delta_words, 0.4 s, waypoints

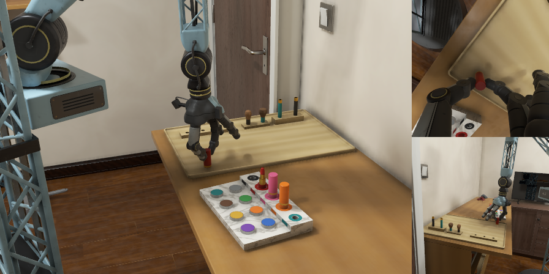R -21 629 1317, 6 100 7, 60 -9 80, 15, tips 0 -20 175, 30 113 166, 0 18 177, -30 114 166. Camera 690, -2 41 91, 100 4 0

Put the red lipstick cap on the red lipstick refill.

R right 17 up 42 near 21 close 14t500529485i500487508m500454472r500486509
